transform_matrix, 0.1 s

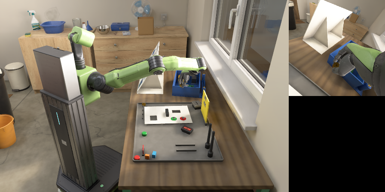R 479 -479 115, -15 20 -97, 69 72 4, 17, tips 15 30 124, 24 61 125, 6 63 125, -10 43 56. Base. Camera -792 -1101 825, 70 52 -49, 58 -81 -2
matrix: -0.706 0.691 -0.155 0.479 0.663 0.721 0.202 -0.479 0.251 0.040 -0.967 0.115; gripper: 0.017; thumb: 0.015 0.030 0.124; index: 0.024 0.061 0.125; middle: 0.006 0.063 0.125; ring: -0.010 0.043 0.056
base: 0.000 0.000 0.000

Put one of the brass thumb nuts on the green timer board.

matrix: -0.706 0.692 -0.153 0.479 0.663 0.721 0.202 -0.479 0.250 0.041 -0.967 0.115; gripper: 0.002; thumb: 0.017 0.047 0.119; index: 0.023 0.054 0.123; middle: 0.006 0.053 0.122
base: 0.000 0.000 0.091
